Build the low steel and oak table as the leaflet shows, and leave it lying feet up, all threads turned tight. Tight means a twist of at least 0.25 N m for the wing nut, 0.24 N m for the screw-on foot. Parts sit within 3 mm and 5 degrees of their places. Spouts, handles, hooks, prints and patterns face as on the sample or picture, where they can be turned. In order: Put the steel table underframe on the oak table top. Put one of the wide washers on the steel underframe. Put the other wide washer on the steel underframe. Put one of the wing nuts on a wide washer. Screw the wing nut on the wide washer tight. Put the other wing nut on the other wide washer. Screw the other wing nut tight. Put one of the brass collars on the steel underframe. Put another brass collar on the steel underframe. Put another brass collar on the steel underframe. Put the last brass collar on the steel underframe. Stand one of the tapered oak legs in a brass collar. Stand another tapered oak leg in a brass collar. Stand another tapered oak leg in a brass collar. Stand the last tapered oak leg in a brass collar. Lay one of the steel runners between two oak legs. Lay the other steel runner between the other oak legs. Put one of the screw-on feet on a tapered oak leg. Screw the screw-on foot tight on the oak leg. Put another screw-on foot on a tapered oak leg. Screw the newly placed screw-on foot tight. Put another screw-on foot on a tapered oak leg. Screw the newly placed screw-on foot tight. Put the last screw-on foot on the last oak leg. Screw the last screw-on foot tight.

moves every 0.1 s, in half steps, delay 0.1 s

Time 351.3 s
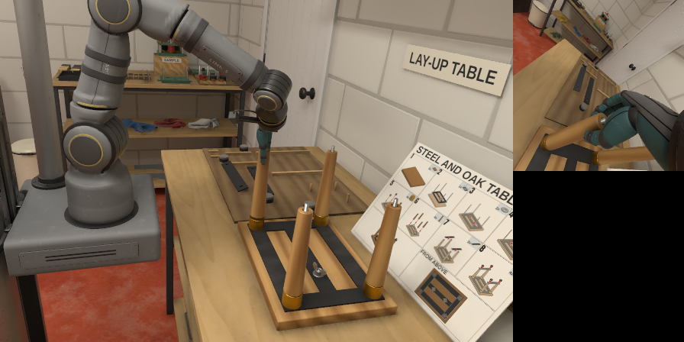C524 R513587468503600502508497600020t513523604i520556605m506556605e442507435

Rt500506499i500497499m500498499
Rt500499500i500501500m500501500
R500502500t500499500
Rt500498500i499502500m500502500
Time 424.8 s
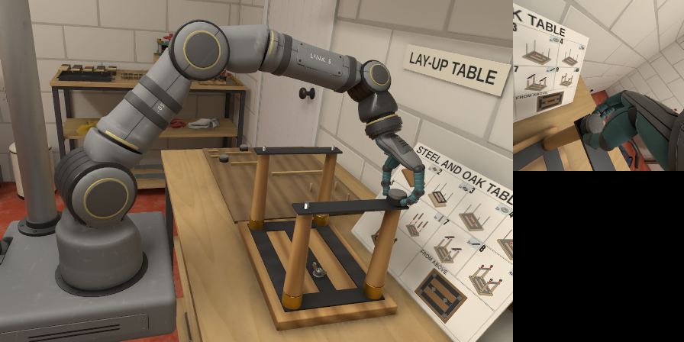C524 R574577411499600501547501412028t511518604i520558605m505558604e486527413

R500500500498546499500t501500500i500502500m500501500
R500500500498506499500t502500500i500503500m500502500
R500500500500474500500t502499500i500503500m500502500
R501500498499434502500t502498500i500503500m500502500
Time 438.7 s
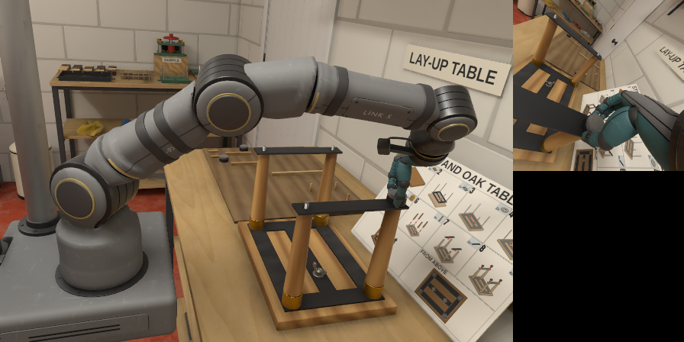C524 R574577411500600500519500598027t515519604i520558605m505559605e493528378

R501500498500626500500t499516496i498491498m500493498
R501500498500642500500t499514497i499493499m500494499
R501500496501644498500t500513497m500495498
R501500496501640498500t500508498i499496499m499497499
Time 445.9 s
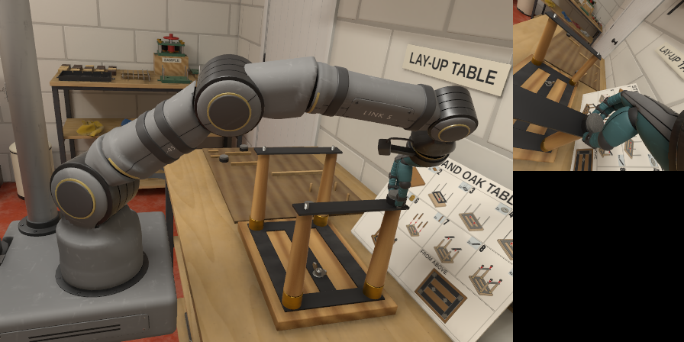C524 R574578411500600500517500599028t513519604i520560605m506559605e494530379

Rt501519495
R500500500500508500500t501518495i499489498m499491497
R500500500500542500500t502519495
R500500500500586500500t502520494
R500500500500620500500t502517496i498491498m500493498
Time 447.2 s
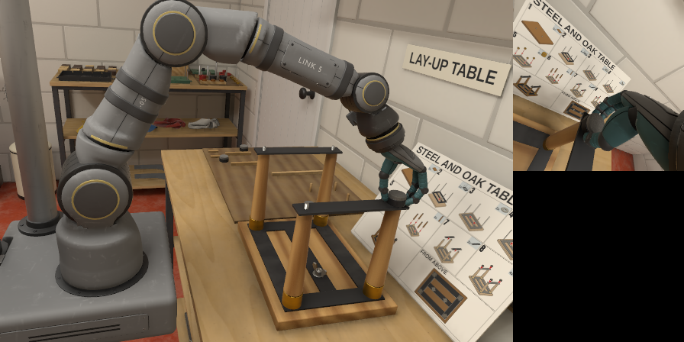C524 R573578411498600501597502476028t513519604i520560605m505559605e473513399

R503500500495650496500t503521494
R503498500494650498500
R503498500496650499500t503521494m500491497
R502500501496624499500t502511498i499495499m500496499
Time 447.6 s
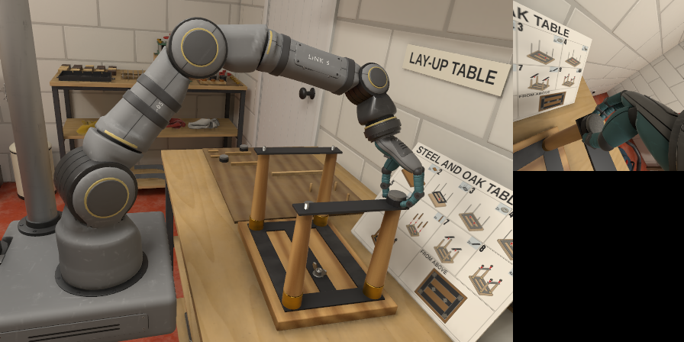C524 R574578411500600501551501414028t513518605i520558605m505558604e483524412

Rt500501500i500501500m500501500
R499500502497532500500t501500500i500502500m500501500
R500500500499498502500t502500500i500503500m500502500
R500500500499462502500t502499500i500503500m500502500
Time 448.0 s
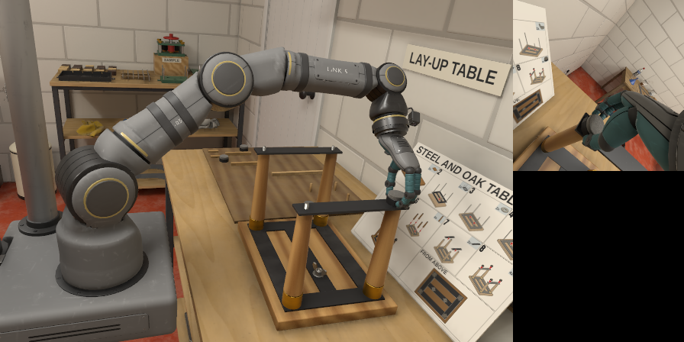C524 R574578411500600500521500402032t511516605i520561605m505560605e490533415

R501500498500422500500t502498500i500503500m500503500
R501500498500390500500t501496500i500504500m500505500
R497500500500370500500
R497500500500360500500
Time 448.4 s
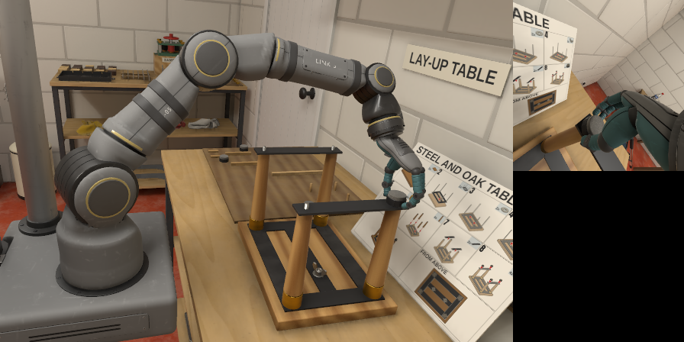C524 R574578411499600500565500424039t513513605i520565605m505565605e480521410

R497500500501358498500t500499500
R499498502501358498500t500501500
R500498500501362498500t500501500
R501498498500366497500
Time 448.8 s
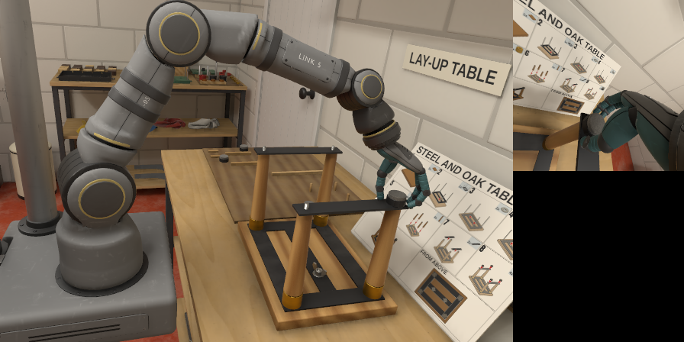C524 R573578411498600500599502490041t513513605i520565605m505567605e473513397

R504498498500364497500m501499500
R504496495501362496500
R505496497504358498500t499500499
R504496498507356498500t499505500i500496500m500496500
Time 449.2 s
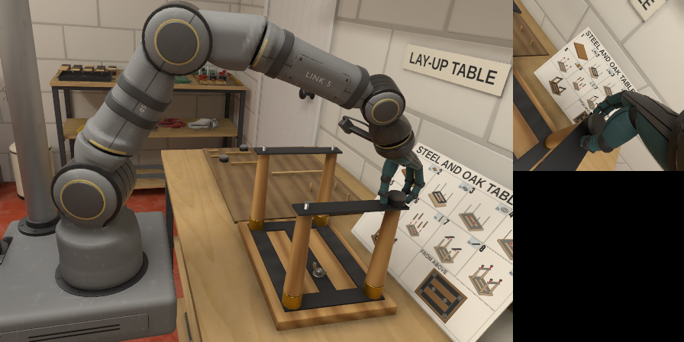C524 R573578411499600498581502559040t513513605i520565605m506566605e478515386

R503496500506354500500i500495500m500495500
R501498498506370500500
R501500496503412500500t500499500i500496500m500495500
R501500496503472500500t499502499i500501500m499500500
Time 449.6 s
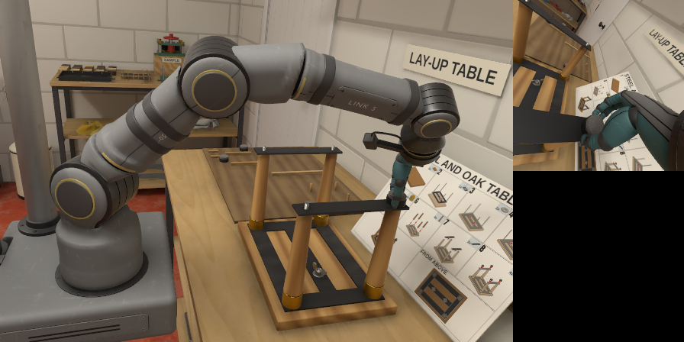C524 R574578411501600499524500597033t514515605i520560605m506561605e492527379

R500500497502542501500t499512498i500496500m500496499
R498500499502596501500t501523494i499491498m499492497
R498500499500628500500t502524494i499490498m500491497
R498500499500640500500t504525492i499489497m500490497
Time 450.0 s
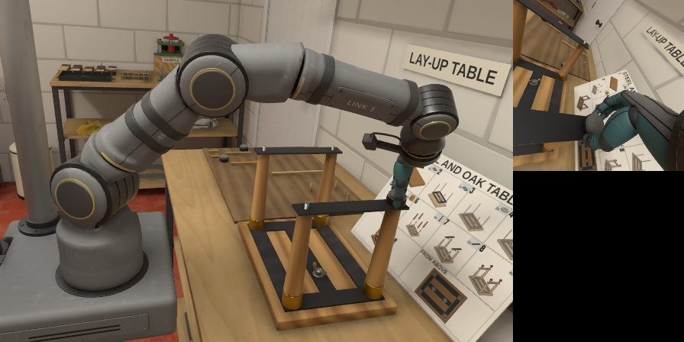C524 R574578411500600499555501583028t511518604i520560605m505559604e485520381

R498500499500642500500t505527491i499488496m500489496
R500500500501640498500t505528490i498487496
R499500502501636498500t505526491
R500500503500636497500t505524492i498488497m499490496
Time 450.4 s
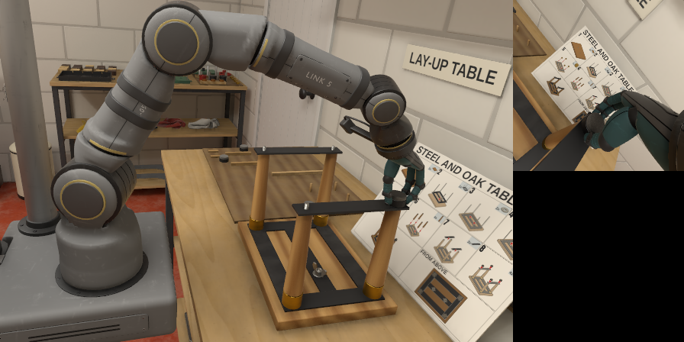C524 R573578411498600499597502523027t512520604i520560605m505559604e474513391

R502498501500638497500t504523493m499490497
R503498503498644496500t504521493i499488497m500491497
R504498501497648495500t504520494i499489498
R504498501495650496500
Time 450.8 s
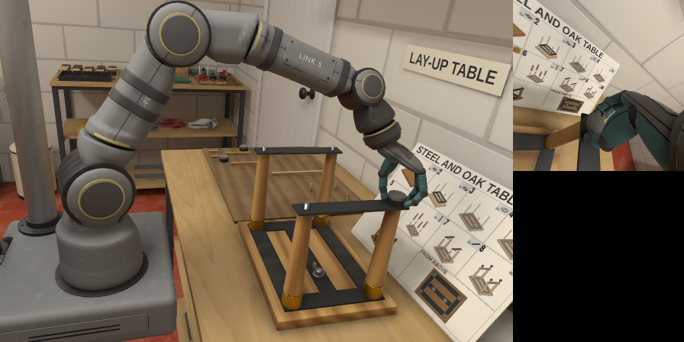C524 R573578411498600501587502451028t512519604i520560605m505559604e475515404

R504498501495650496500m500492498
R504498501496646499500t503516496i499492498m500494498
R502498501496608499500t502507499i500498500m500498500
Rt501500500i500501500m500501500
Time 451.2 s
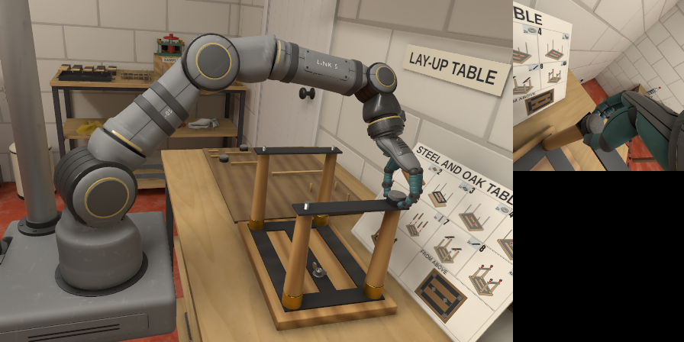C524 R574578411500600501529501404029t510518604i520559605m505559604e488530414

R500498500498516499500t502500500i500502500m500501500
R500500500498486499500t502499500i500503500m500502500
R501498498500446500500t502499500i500503500m500502500
R501498498500408500500t501496500i500504500m500505500
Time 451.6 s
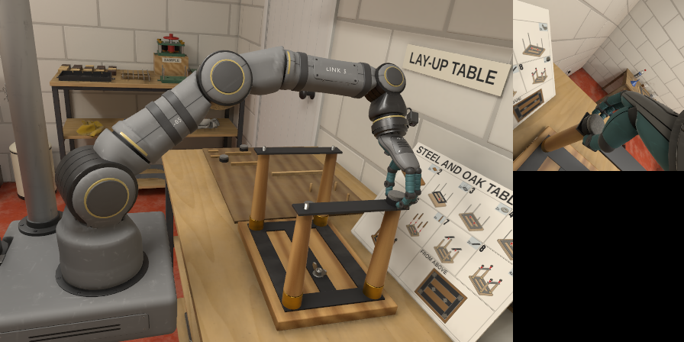C524 R574578411500600500529500404034t512516604i520562605m505562605e488530415

R500498497500380500500t501495500
R497500500500364500500m500503500
R497500500500360500500t501499500i500501500
R499500502500358500500t500501500
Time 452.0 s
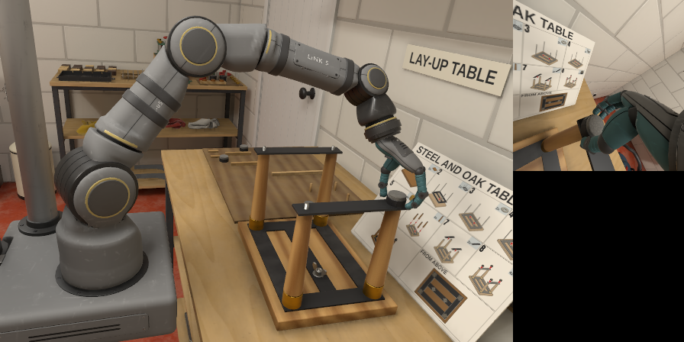C524 R574578411499600500583501444041t513511604i520565605m505566605e476517406

R497500500501358498500
R500498500500360497500
R501498498501362496500
R504498495501360496500
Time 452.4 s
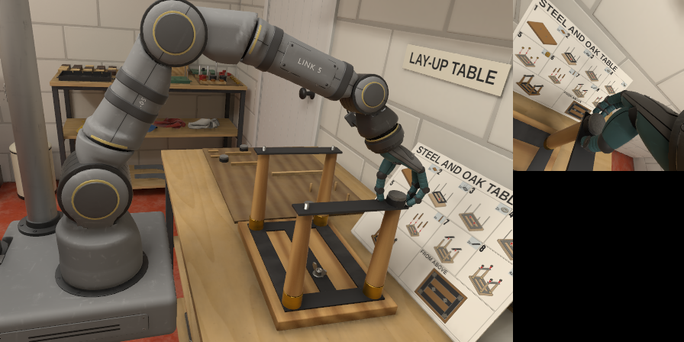C524 R573578412498600499599502516040t513513604i520565605m505566605e473512393

R505496497503358497500
R505496497504356498500t499502500i500499500m500499500
R506496500506354500500t500505500i500495500m500496500
R503496500506358500500t500505500
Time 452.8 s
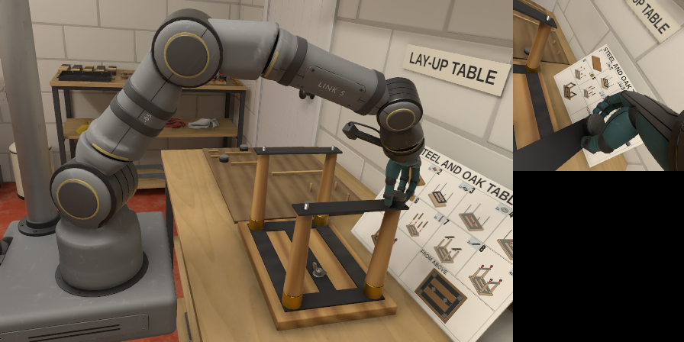C524 R574578412499600498560502580038t513514604i520564605m505565605e484519382

R501498496506390500500t500504500i500495500m500496500
Rt500499500i500496500m500496500
R500502494503470500500m500496500
Rt500508499i499496500
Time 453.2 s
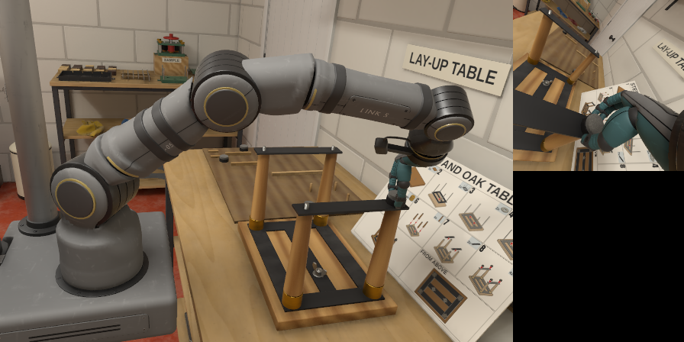C524 R574578411501600500518500598032t513515604i520560605m505560605e494529379

Rt501518496i499492498m500494498
Rt502526492i498488496m500490496
Rt502525492i498486496m500489496
Rt502521494
R500500500499506502500
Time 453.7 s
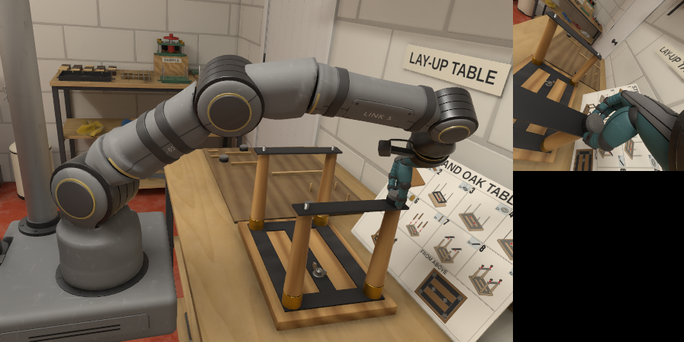C524 R574578411500600501516499599028t513519604i520560605m505559605e494530379

R499500502499540502500t502522493
R500500500499582502500t503526492i498484496m499488496
R498500499500586500500t502523493i499486496m499490496
R498500499501562498500t503523493i499487497
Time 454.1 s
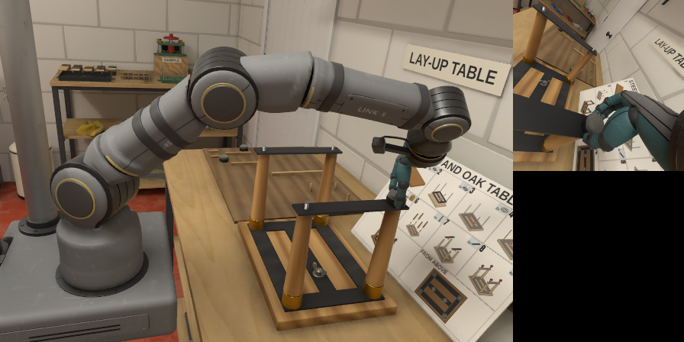C524 R574578411500600500539500592027t512519604i520559605m505558604e488522380

Rt504526491i498485496m500489496
hold
Rt504523493i498487497m500490497
Rt505524492i498486496m500489496
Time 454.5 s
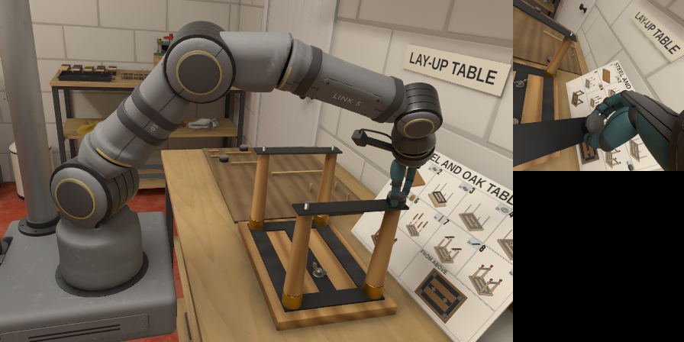C524 R574578411500600500556499583027t512519604i520559605m505559604e484519381

R500500500500502500500t505529490i498483495m500487495
R500500500500516500500t505530489m500486495
R500500500500536500500
R500500500500554500500t505530489
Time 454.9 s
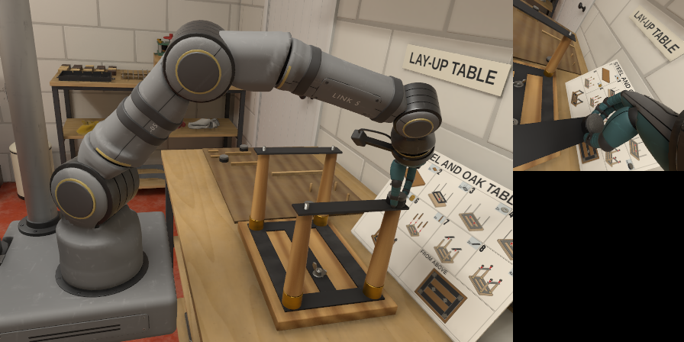C524 R574578411500600500559499581027t512519604i520559605m505559605e483518381

R500500500500562500500
R500500500500550500500
R500500500500532500500
hold
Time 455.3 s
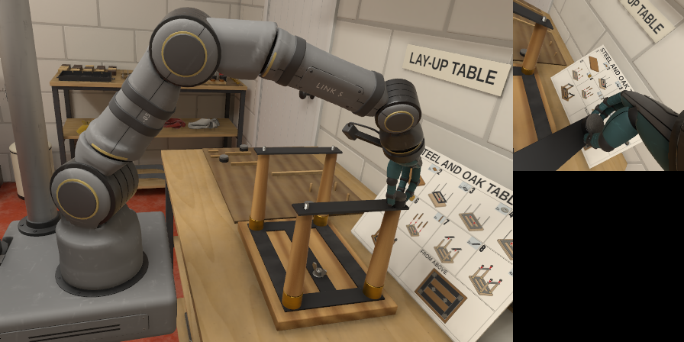C524 R574578411500600500580500560027t511519604i520559605m505559605e478515385

Rt507531489
hold
hold
R500500500500518500500
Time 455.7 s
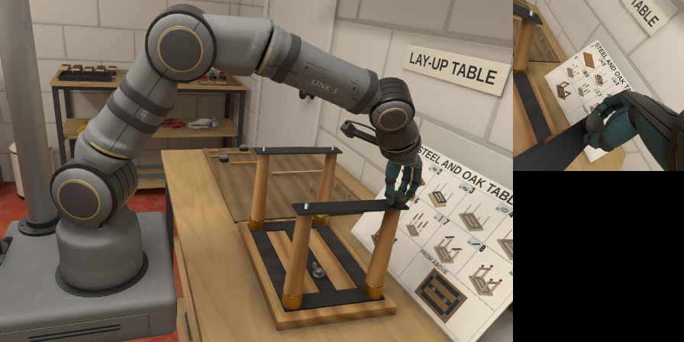C524 R574578411500600500582500557027t512519604i520559605m505559605e478515385

R500500500500534500500
R500500500500548500500
R500500500500552500500
R500500500500540500500t507531488
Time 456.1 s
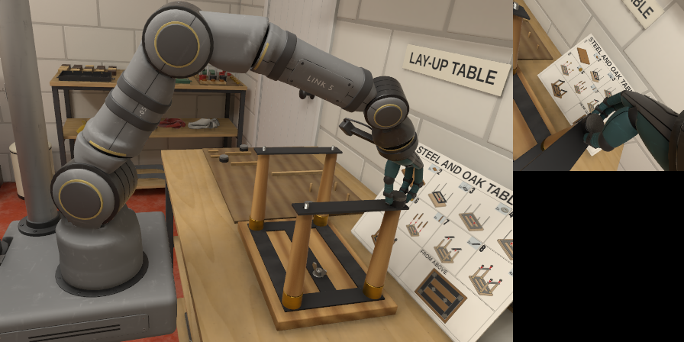C524 R574578411500600500590500543027t512519604i521559605m505559605e475513388

hold
hold
hold
Rt509531488i497483494
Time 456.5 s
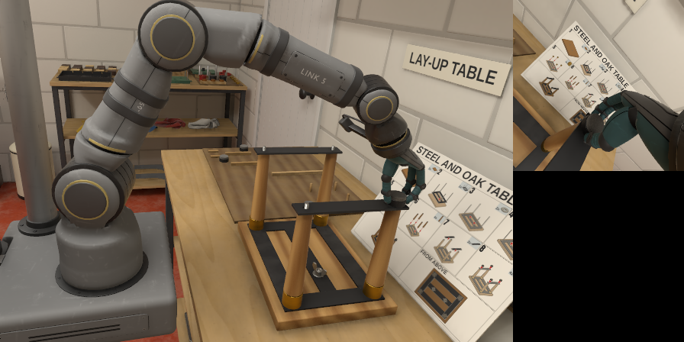C524 R574578411500600500595500530027t511519604i521559605m505559605e474513390

hold
Rt507524492i498487496m499489496
Rt502508498i500495499m500496499
Rt499500500i501500500m500501500
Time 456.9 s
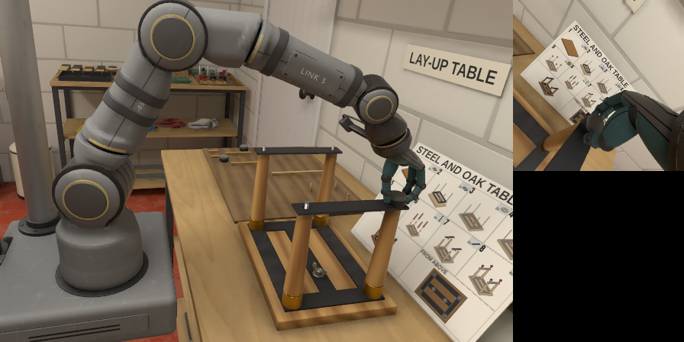C524 R574578411500600500595500530028t512518604i521559605m505559605e474513390

Rt499499500i500501500
Rt500499500i500502500m500502500
Rt500499500i500502500m500502500
Rt501494500i500506500m500506500
Rt501492500i499507500m500509500
Rt501494500i499505500m500506500
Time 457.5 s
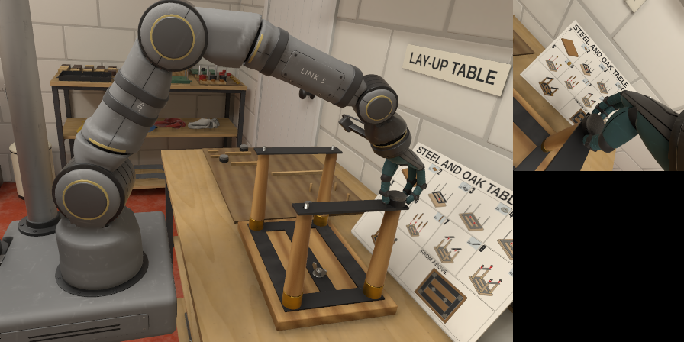C524 R574578411500600500596500530037t511514604i521564605m505564605e474513390

Rt501498500m500502500
hold
hold
R501484498
R500470500t500499500i500502500m500501500
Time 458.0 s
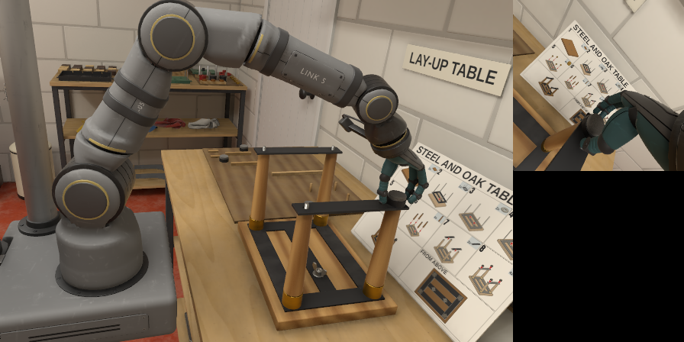C524 R574578411500600500596500530045t512510604i520567605m505568605e474513390

R499448507500506500500
R496434517500512500500
R493436536500520500500m500501500
R490446549500528500500
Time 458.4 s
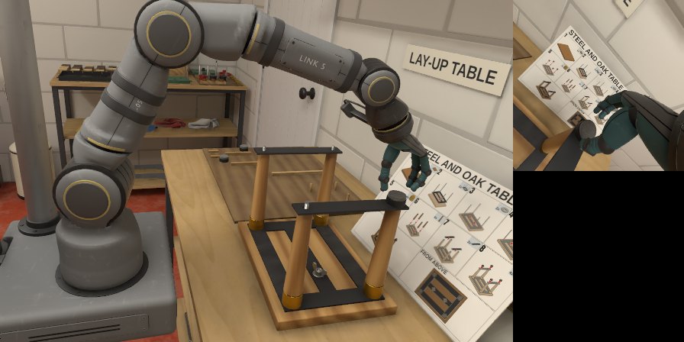C524 R573569413500600500597500525047t512510604i520569605m505569605e472512391

R494468547500528497500
R501486540500524497500
R503498524500516497500
hold
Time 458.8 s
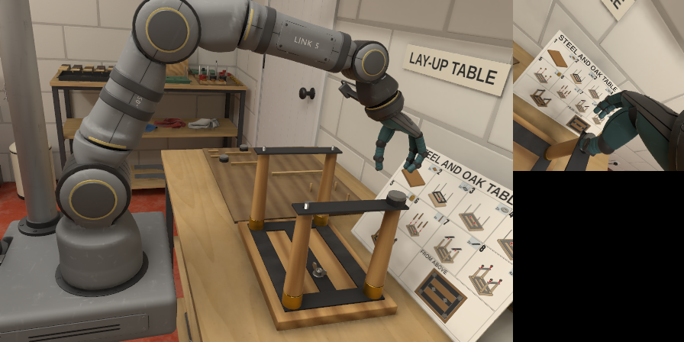C524 R572565420501600500599499512047t512509604i520569605m505569605e471511395

R502500504500504500500
hold
R501500498
hold
hold
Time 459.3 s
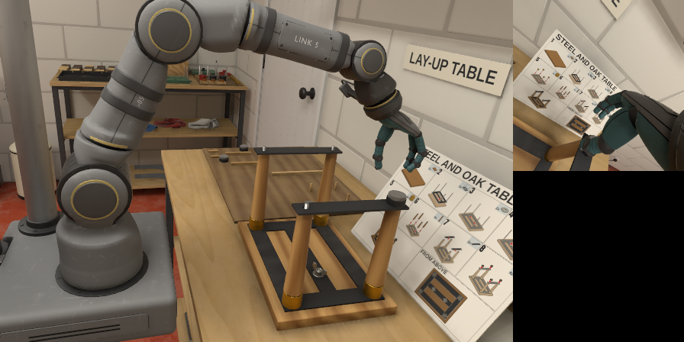C524 R573566421501600500599499510047t512509604i520569605m505569605e471512395

hold
R500500497
hold
hold
R501500498
hold
R501500498
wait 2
B500503500
B500512500
B500526501
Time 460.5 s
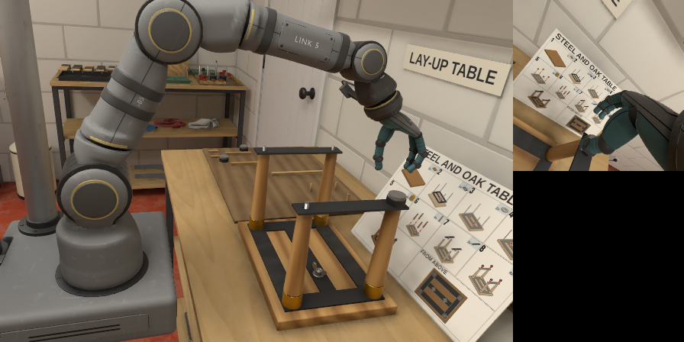C524 R573566421501600500599499510047t512509604i520569605m505569605e470511397

B500540501
B500551501
B500558501
B499563501
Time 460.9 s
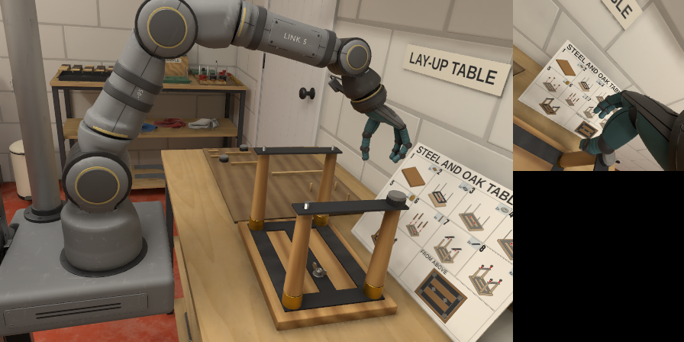C524 R568566438501600500599499510047t512509604i520569605m505569605e465511416

B499565501
B500564501
B500559501
B500551501
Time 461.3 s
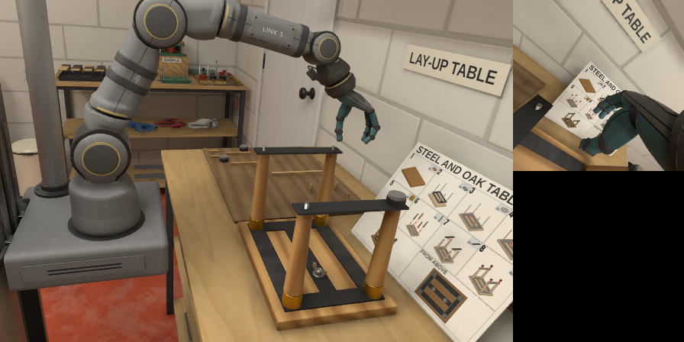C524 R560565465501600500599499511047t512509604i520569605m505569605e457511442

B500540501
B500528501
B500514500
hold
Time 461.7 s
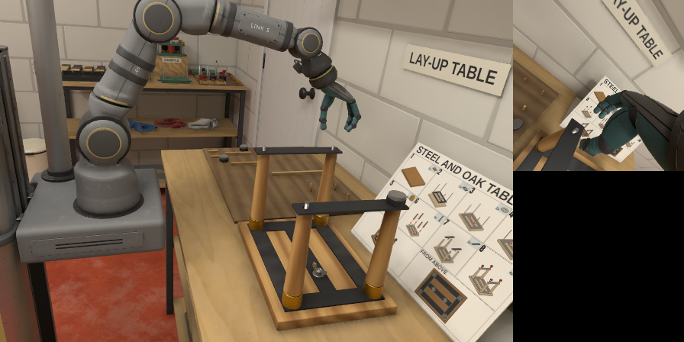C524 R555566480501600500599499511047t512509604i520569605m505569605e454511454

hold
hold
hold
hold
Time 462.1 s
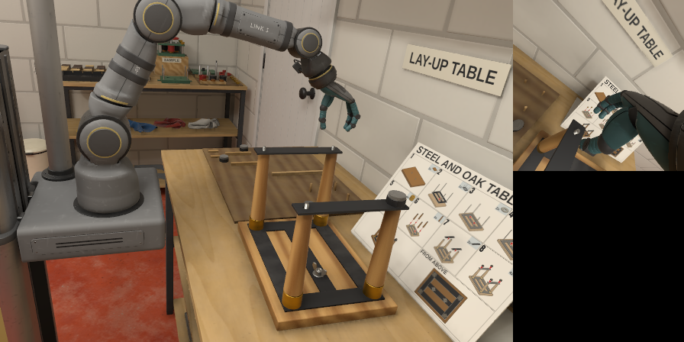C524 R555566480501600500599499511047t512509604i520569605m505569605e454511454

hold
R485496503500502500500
R464492509500506500500
R432494521500512500500
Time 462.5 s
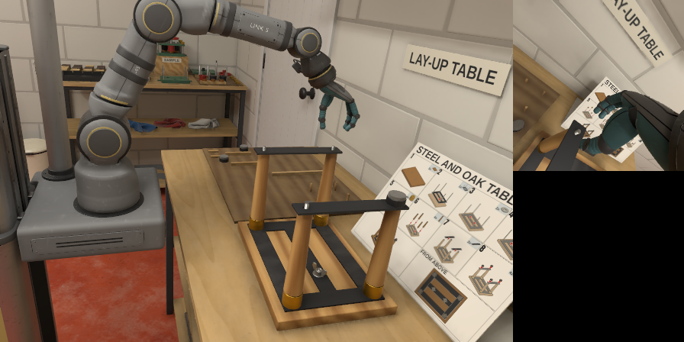C524 R554565480501600500599499510047t512509604i520569605m505569605e452511454

R410504532500520500500
R407536545500528500500
R418570557500534500500
R445604559500538500500
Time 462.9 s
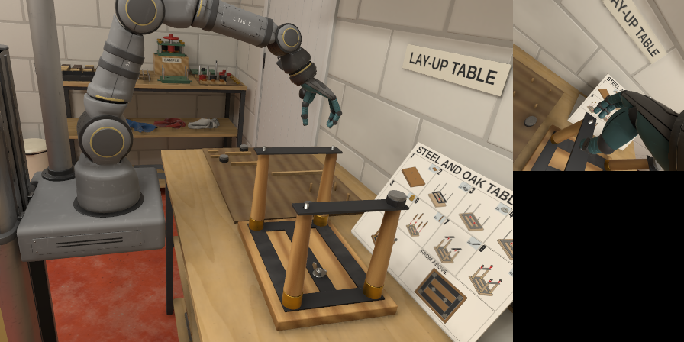C524 R541567485501600500600499499047t512509604i520569605m505569605e443508453

R471624559500538500500
R495636556501538498500
R509640555501536498500
R520640551501534498500
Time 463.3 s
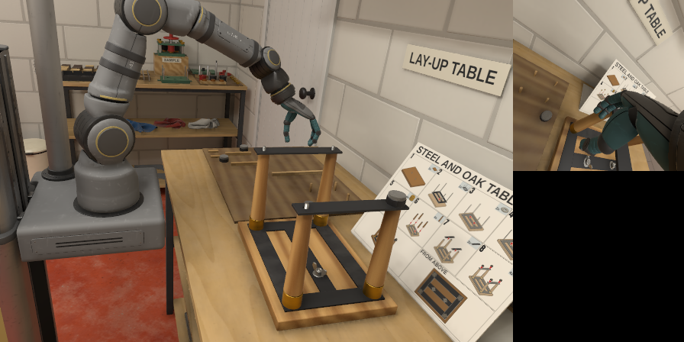C524 R536586494501600499598498479047t512509604i520569605m505569605e449511462

R531640547500532497500
R542638540500530497500
R552636538500528497500
R560624532501524498500
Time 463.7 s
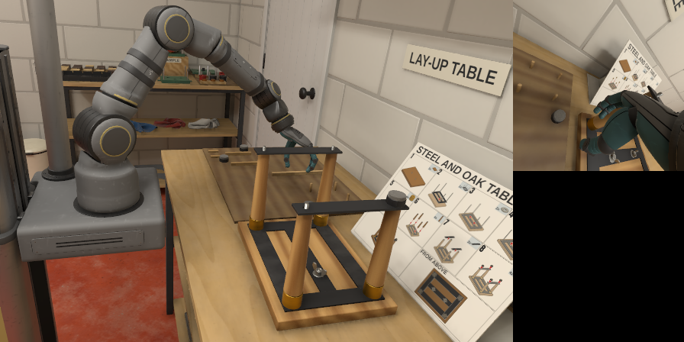C524 R541608502502600499593498462047t512509604i520569605m505569605e460523475

R562608526500518500500
R555582518501514498500
R543558510
R527534505
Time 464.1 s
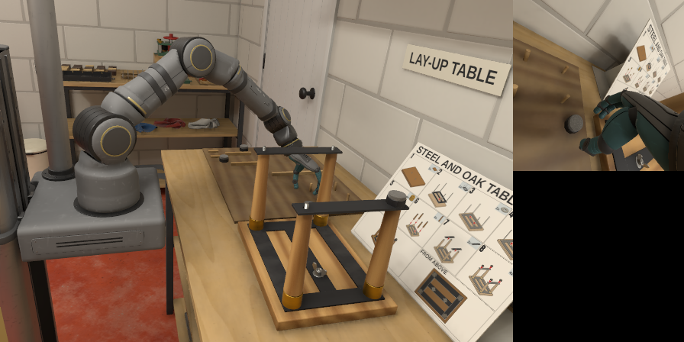C524 R550625506502600498588497453047t512509604i520569605m505569605e469537483

hold
hold
hold
hold
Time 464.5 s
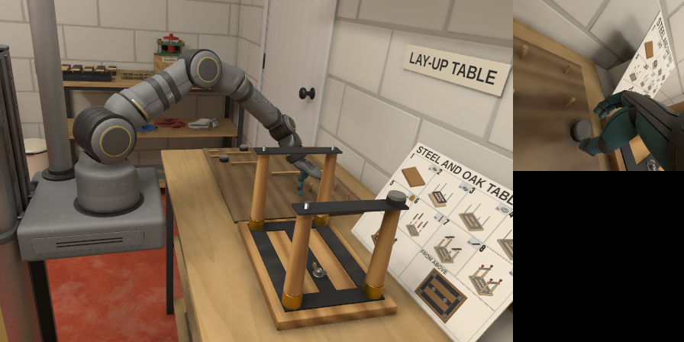C524 R553628507503600499588497452047t512509604i520569605m505569605e471540483

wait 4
R501498498
hold
hold
hold
R498514499
R500532500
R500544500
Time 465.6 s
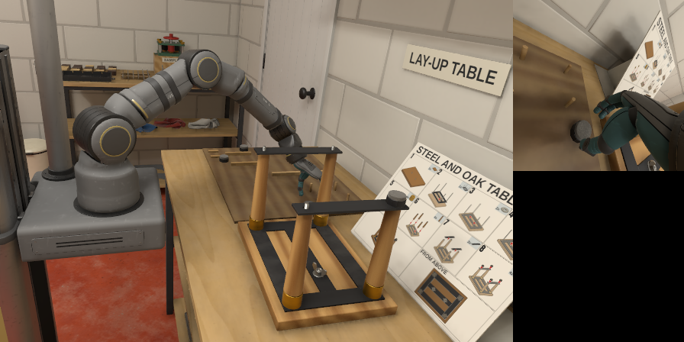C524 R553630507503600499588497452047t512509604i520569605m505569605e471540484

R500546500
R500532500
hold
hold
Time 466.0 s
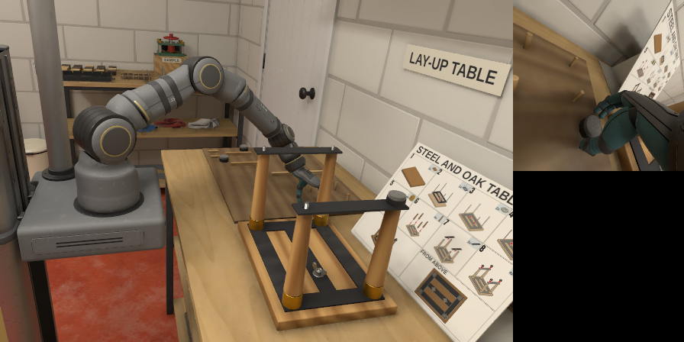C524 R553635507503600499588497452047t512509604i520569605m505569605e472544485

R500502497t500503500i500497500m500497500
Rt500505500i500495500m500495500
Rt500505500
Rt500505500i500495500m500495500
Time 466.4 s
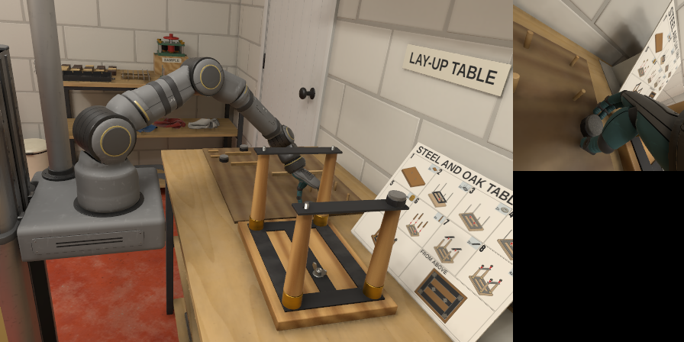C524 R553636507503600499588497452040t512513604i520565605m505565605e472544485

Rt500504500i500495500m500495500
Rt500504500i500495500m500495500
Rt500504500i500495500m500495500
Rt500499500i500495500m500495500
Rt500504499i500498499m500499499
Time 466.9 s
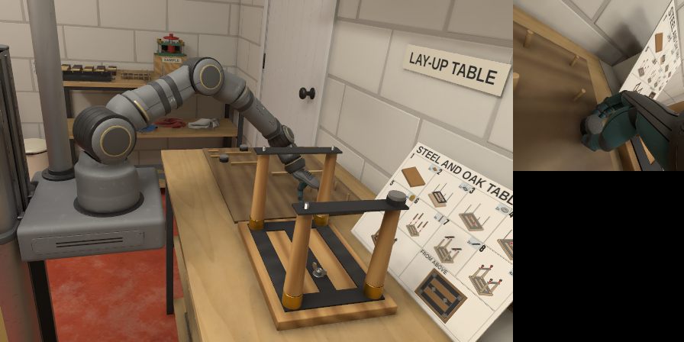C524 R553636507503600499588497452031t512516605i520559606m505560605e472544485

Rt501513497i499495498m500496498
Rt502522495i499493498m500494497
Rt502521495i499491498m500492497
Rt502520495i499490498m500491497
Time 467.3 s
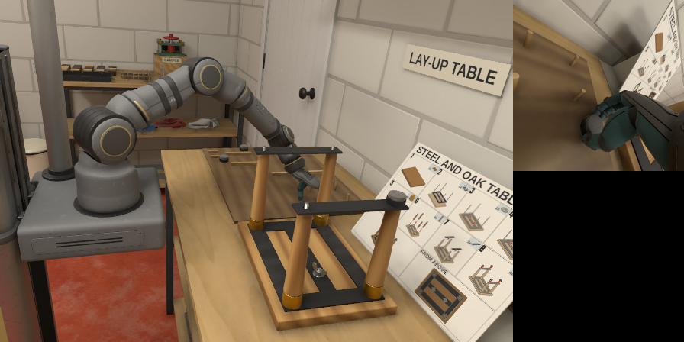C524 R553636507503600499588497452028t513519604i520559605m506560605e472544485

Rm499490497
hold
hold
R501480498
